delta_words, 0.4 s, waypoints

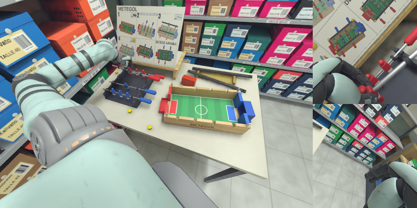R 479 224 68, 0 100 0, 74 0 67, 81, tips 13 -10 103, 18 89 104, 3 90 105. L -194 430 584, 0 100 0, -40 0 -92, 8, tips 13 -29 104, 18 -49 105, 8 -49 105. Base. Head 48 49. Camera 552, -7 80 60, 100 8 0

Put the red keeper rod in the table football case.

R right 1 near 1 tipaway 0 L right 40 up 20 near 30 cw 12 close 8t506465479i498525486m497515492 B500500500 E499500
